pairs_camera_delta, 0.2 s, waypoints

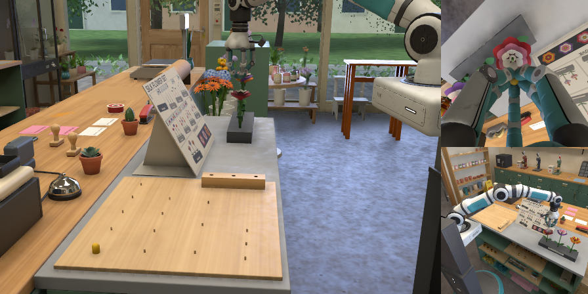R 67 -262 1733, -1 96 28, -100 -3 8, 9, tips 0 -12 147, 12 -4 146, 7 10 147, -8 10 147, -12 -4 147. Base. Camera 484, 1 -96 -29

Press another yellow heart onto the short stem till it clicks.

position x=+3 y=+5 z=+1 rotation rx=+0.1 ry=+0.0 rz=+0.0 grip=-9 thumb thumb_x=+0 thumb_y=+14 thumb_z=-8 index index_x=-17 index_y=+6 index_z=-11 middle middle_x=-12 middle_y=-15 middle_z=-12 ring ring_x=+11 ring_y=-17 ring_z=-12 little little_x=+19 little_y=+6 little_z=-12 | base forward=+0 left=+0 turn_left=+0.0
